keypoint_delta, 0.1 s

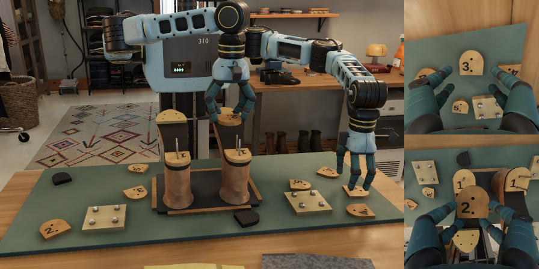R 63 266 800, -1 100 0, -99 -1 -10, 52, tips 18 -32 131, 19 36 131, -19 23 129, -19 -21 129. L 387 441 801, 0 100 0, -2 0 -100, 65, tips 19 40 131, 19 -41 131, -19 -41 131, -19 40 131. Base. Camera 1383, 0 37 93, 100 0 0

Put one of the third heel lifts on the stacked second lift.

R517515501487499498517500497t500507499i500487498m500500500r500500500 L499500500501500495501499504t500500500i500500500m500500500r500500500 B500500500
